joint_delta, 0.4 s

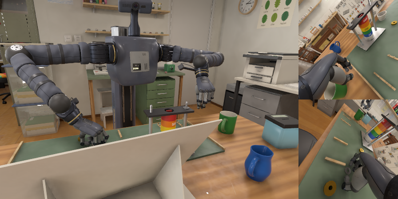R joints 89 94 -121 117 111 -35 -60, 346 -349 5, 0 1 -100, 47 88 0, 20, tips 16 22 106, 17 71 107, 6 44 74, -9 40 66, -21 39 59. L joints 81 55 -85 127 58 -64 47, 473 127 140, 0 0 -100, -86 52 0, 11, tips 15 -34 124, 24 -60 126, 6 -60 126, -10 -40 66, -21 -39 59. Torso joints 593. Base. Camera 977 -500 411, -79 53 -31, 55 84 2

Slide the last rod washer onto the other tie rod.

R498498498497501504497493t501505500i500496500m500500500r500500500l500500500 L500499500500500499500500t500500500m500500500r500500500l500500500 B500500500
